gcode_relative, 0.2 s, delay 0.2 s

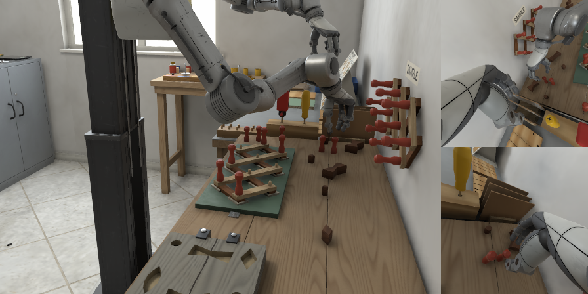R 601 54 915, 0 0 -100, 71 71 0, 42, tips 14 21 134, 26 79 135, 7 80 135, -11 44 71. L 562 249 1108, 0 0 -100, -71 71 0, 46, tips 13 -20 134, 26 -82 135, 6 -81 135, -11 -43 71. Camera 413 -1218 1275, -14 94 -33, 99 14 0

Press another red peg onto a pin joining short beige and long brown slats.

T1 G91 G1 X0.7 Y-0.6 Z-18.1 A0.0 B0.0 C0.0 S18.8
T1 M100 (thumb) 1.4 6.6 1.0
T1 M100 (index) 0.0 -6.3 1.0
T1 M100 (middle) 0.0 -7.0 0.0
T2 G91 G1 X0.0 Y0.0 Z0.0 A0.0 B0.0 C0.0 S45.5
